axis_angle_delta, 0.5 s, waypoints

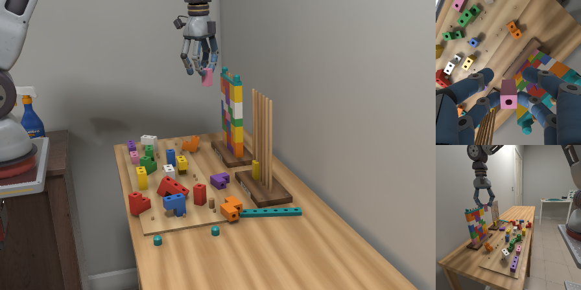R 811 94 1118, 0 1 -100, 79 61 1, 36, tips 18 -26 147, 18 26 147, -18 17 148, -18 -17 148. Camera 498 -1220 1386, 24 91 -35, 96 -27 -4

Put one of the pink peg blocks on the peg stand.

position: 3.6 -9.3 3.0; rotation: -0.01 0.01 -1.00 21.8; gripper: 3.5; thumb: 0.0 0.0 0.0; index: 0.0 0.1 0.0; middle: 0.0 -1.6 -0.6; ring: 0.0 1.5 -0.6
